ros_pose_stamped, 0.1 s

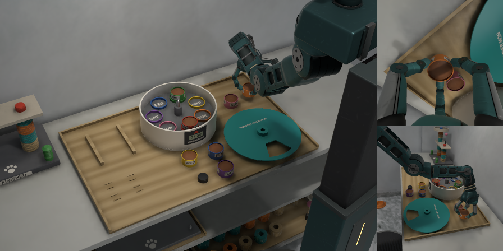R 538 -271 69, -7 -2 -100, -21 98 0, 50, tips 0 -32 152, 29 17 152, -29 17 152. Base. Camera -566 960 1333, 57 -48 -67, -64 -77 0
pose: {position: {x: 0.5384, y: -0.2714, z: 0.0688}, orientation: {x: 0.104, y: -0.994, z: 0.006, w: 0.034}}
gripper: {position: 0.0495}
thumb: {thumb_x: 0.0000, thumb_y: -0.0321, thumb_z: 0.1522}
index: {index_x: 0.0288, index_y: 0.0166, index_z: 0.1521}
middle: {middle_x: -0.0294, middle_y: 0.0170, middle_z: 0.1520}
base: {forward: 0.0000, left: 0.0000, turn_left: 0.000}

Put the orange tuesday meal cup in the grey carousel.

pose: {position: {x: 0.5354, y: -0.2313, z: 0.1037}, orientation: {x: 0.095, y: -0.995, z: 0.005, w: 0.034}}
gripper: {position: 0.0347}
thumb: {thumb_x: 0.0000, thumb_y: -0.0219, thumb_z: 0.1489}
index: {index_x: 0.0148, index_y: 0.0092, index_z: 0.1469}
middle: {middle_x: -0.0161, middle_y: 0.0094, middle_z: 0.1476}
base: {forward: -0.0001, left: 0.0000, turn_left: 0.000}
